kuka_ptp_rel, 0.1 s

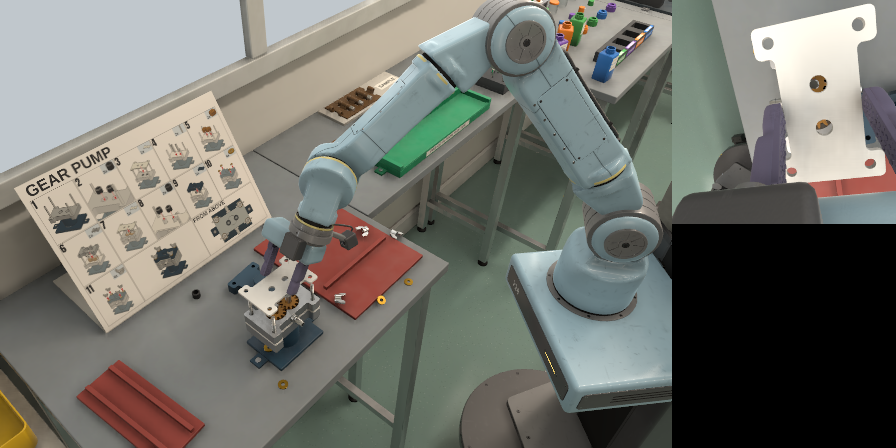R joints 19 33 26 102 6 29 -60, 637 54 164, 38 33 -87, 67 -74 1, 51. Torso joints 532. Base. Camera 641 688 884, -9 -73 -68, -99 12 0

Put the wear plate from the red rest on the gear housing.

PTP_REL {A1 0.29, A2 0.00, A3 0.30, A4 0.39, A5 0.14, A6 -0.44, A7 -0.28}
GRIP(41.4)
